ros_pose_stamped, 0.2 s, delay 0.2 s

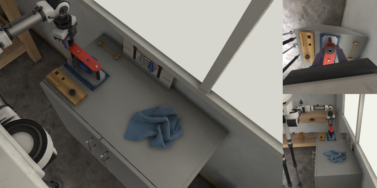R 636 361 147, 0 0 -100, 94 34 0, 37. Base. Camera 292 -294 1081, 37 25 -90, 67 -73 7
pose: {position: {x: 0.6359, y: 0.3612, z: 0.1475}, orientation: {x: 0.573, y: 0.820, z: -0.001, w: 0.001}}
gripper: {position: 0.0367}
base: {forward: 0.0000, left: 0.0000, turn_left: 0.000}

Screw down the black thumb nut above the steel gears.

pose: {position: {x: 0.6357, y: 0.3615, z: 0.1473}, orientation: {x: 0.158, y: 0.987, z: 0.000, w: 0.002}}
